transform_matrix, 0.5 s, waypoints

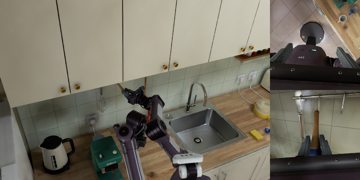R 579 -575 467, 94 -34 -3, -34 -94 7, 23. L 306 -38 556, 0 0 -100, 0 -100 0, 110. Camera 51 702 1489, 27 -76 -59, -94 -35 2
right matrix: 0.050 -0.337 0.940 0.579 0.054 -0.939 -0.339 -0.575 0.997 0.068 -0.029 0.467; gripper: 0.023
left matrix: 1.000 0.001 -0.002 0.306 0.001 -1.000 0.002 -0.038 -0.002 -0.002 -1.000 0.556; gripper: 0.110

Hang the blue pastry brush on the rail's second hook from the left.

right matrix: -0.233 -0.492 0.839 0.609 0.291 -0.858 -0.423 -0.580 0.928 0.145 0.343 0.426; gripper: 0.000
left matrix: 1.000 0.000 -0.001 0.306 0.000 -1.000 0.001 -0.037 -0.001 -0.001 -1.000 0.556
